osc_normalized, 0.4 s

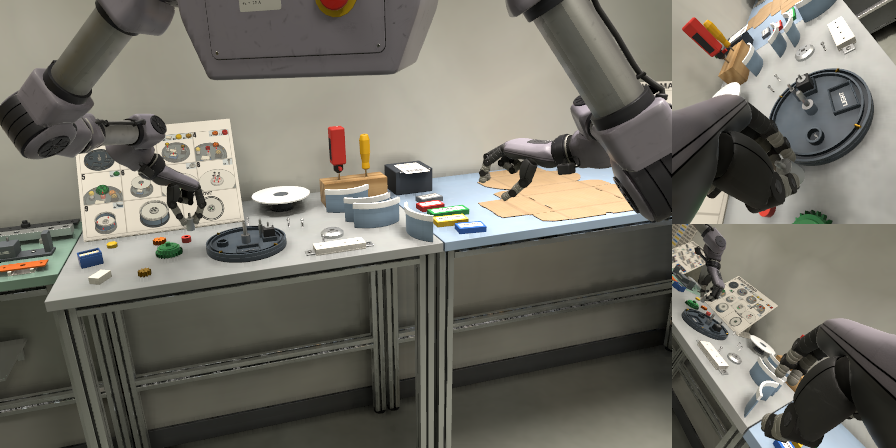R 430 -220 177, 25 51 -83, 37 74 56, 40, tips 15 19 124, 23 74 126, 5 75 125, -11 40 66, -27 38 60. L 397 481 85, 0 0 -100, -77 64 0, 11, tips 15 -35 123, 22 -62 125, 5 -61 125, -12 -42 56, -28 -39 52. Base. Camera -702 -228 503, 90 28 -34, 28 -96 -6

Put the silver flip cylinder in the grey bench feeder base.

[0.000, 0.000, 0.000, 0.000, 0.000, 0.000, 0.16, 0.000, 0.000, 0.000, 0.000, 0.000, 0.000, 0.000, 0.000, 0.000, 0.000, 0.000, 0.000, 0.000, 0.000, 0.000, 0.132, -0.375, -0.098, 0.000, 0.000, 0.000, 1.00, 0.000, 0.000, 0.000, 0.000, 0.000, 0.000, 0.000, 0.000, 0.000, -0.001, -0.010, -0.008, -0.002, -0.010, -0.009, 0.000, 0.000, 0.000]
